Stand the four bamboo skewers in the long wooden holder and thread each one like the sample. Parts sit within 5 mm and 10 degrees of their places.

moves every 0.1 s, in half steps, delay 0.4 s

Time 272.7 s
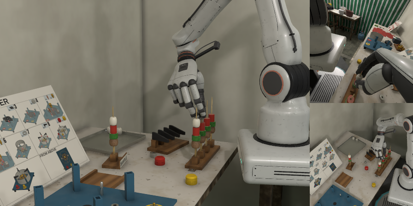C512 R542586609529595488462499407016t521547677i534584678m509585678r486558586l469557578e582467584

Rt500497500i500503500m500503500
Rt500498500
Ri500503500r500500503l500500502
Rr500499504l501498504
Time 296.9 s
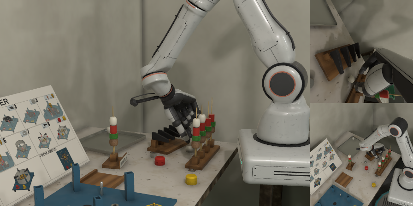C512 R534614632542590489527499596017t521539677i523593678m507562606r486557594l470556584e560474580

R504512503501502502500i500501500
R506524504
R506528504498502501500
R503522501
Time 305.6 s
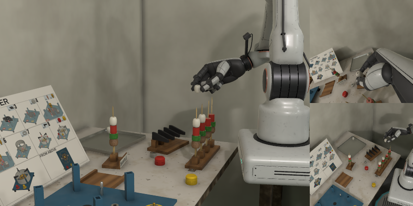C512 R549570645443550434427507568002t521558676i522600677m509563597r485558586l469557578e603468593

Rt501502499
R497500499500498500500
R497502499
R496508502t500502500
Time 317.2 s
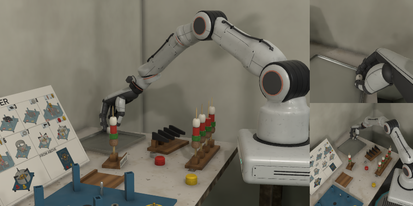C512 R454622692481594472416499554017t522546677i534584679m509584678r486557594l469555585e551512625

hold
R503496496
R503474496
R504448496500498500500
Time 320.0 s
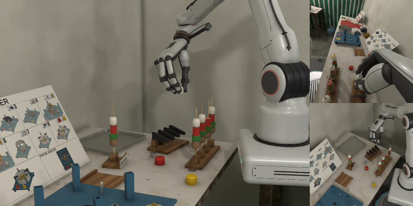C512 R528569640520595477426499433016t522547677i534584679m509584678r486559586l470557578e581472598

R556502456499468498500
R544502467499474498500
R524502481
R508500494497496499500
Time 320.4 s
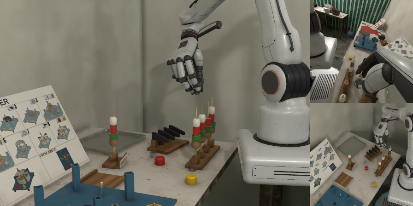C512 R542568629525595484449499414016t522547677i534584679m509584678r486559586l470557578e584468589

hold
hold
R499500498499500498500
hold
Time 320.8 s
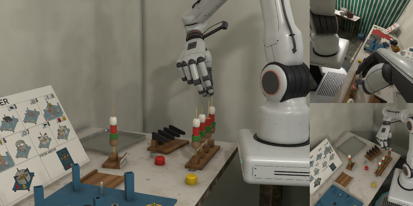C512 R550568623528595488462500408016t522547677i534584679m509584678r486559586l470557578e587466583

R500504500
R502510499
R502514499
R502514499
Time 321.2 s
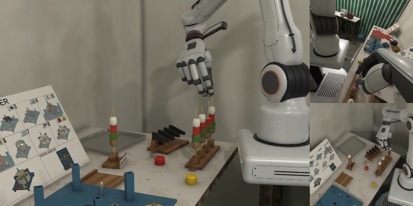C512 R550568623528595487462499407016t522547677i534584679m509584678r486559586l470557578e587466584

R502510499501500502500
R502504499
hold
hold
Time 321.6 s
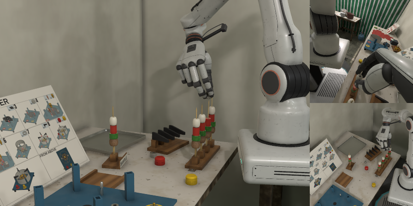C512 R550571623529595487462499407016t522547677i534584679m509584678r486559586l470557578e586466585

hold
hold
R500500500
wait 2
R499500498
hold
R499504498t500504499m500499500
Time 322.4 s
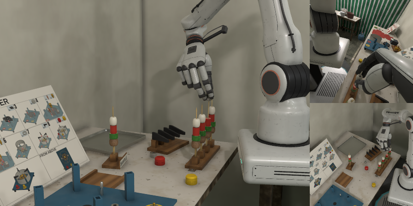C512 R550572624528595488462499407016t522547677i534584679m509584678r486559586l470557578e586466585

R498522501
R496544502
R495556503
R494558501
R496548500
R500528500i499498499
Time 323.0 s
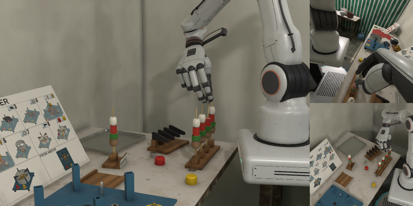C512 R550575624528595487462499408016t522547677i534584679m509585678r486559586l470557578e585467586

R502512499t500501500i500499500m500499500
Rt500499500i500501500m500501500
Rt500498500i500501500m500502500
Rt500498500i500502500m500503500
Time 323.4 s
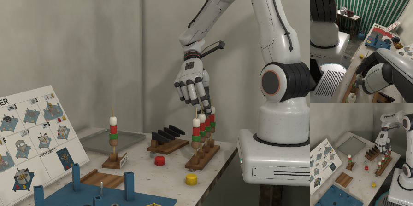C512 R549587624528595487462499408016t522547677i534584679m509585678r486559586l470557578e582470592

Rt500497500i500503500m500503500
Ri500505500m500503500r500500501l500500501
Rr500500503l500499502
Rt500500499r500498504
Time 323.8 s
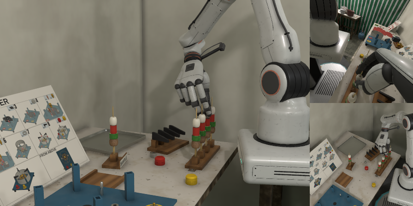C512 R549588624528595487462499407019t521545677i534585679m509586678r486559586l470557578e581470593

Rr500498505l500500502
Ri500499500l500500502
Ri500499499r500500503l500500502
Rl500500502
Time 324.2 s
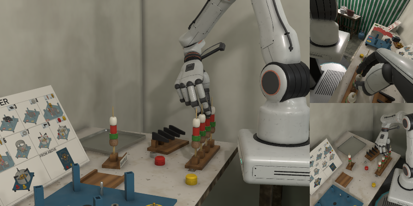C512 R549588624528595488462499407026t521543677i534590679m509589678r486559588l470557579e581470593

Rl500500502
hold
R499496498l501499502
R499476498
R500452500
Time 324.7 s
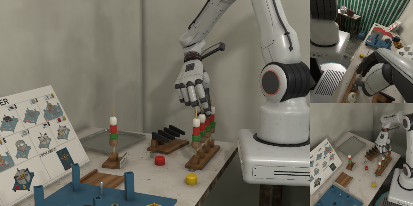C512 R549588624528595488462499407025t521543676i534589678m509589678r486557593l469556583e581470593

R502426499
R498410501
R485408510
R467418523t500497500i500504500m500504499
R448434539t500491500i500510500m500509499
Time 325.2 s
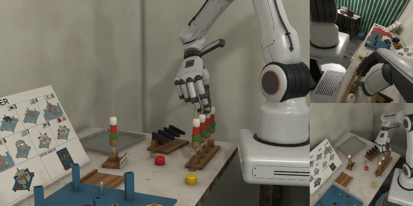C512 R548583624528595488462499407025t521543676i534589678m509589678r486557593l470555584e583469590

R436452550t500486500i500514500m500514500
R429462554t500486500i500514500m500514500
R431468550
R446474540t500495500m500504500
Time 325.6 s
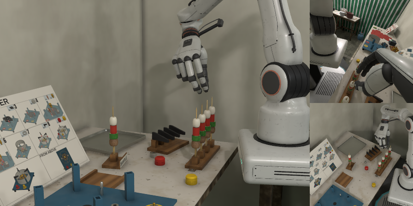C512 R545564627527596488462499407026t521543676i534590678m509590678r486557593l470555584e585467586

R464482527
R483490511
R495496503
hold
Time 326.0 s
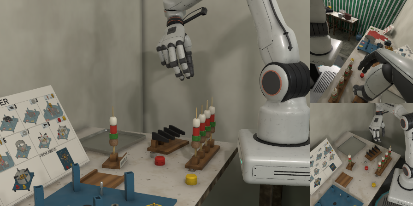C512 R531554638528595487462499407057t521528676i534606678m509606677r486557593l470555584e577472596

hold
hold
hold
hold
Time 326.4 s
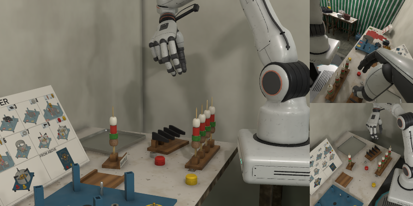C512 R526552641528595487462499407060t521526676i534607678m509607678r486557593l470555584e573475599

hold
hold
hold
hold
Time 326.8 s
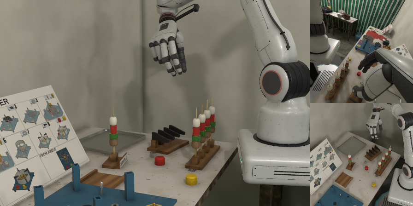C512 R526552642528595487462499407060t521526676i534607678m509607678r486557593l470555584e573475599

hold
hold
hold
hold
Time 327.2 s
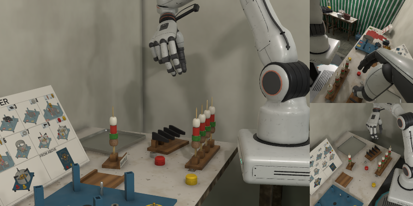C512 R526552642528595487462499407060t521526676i534607678m509607678r486557593l470555584e573475599

done
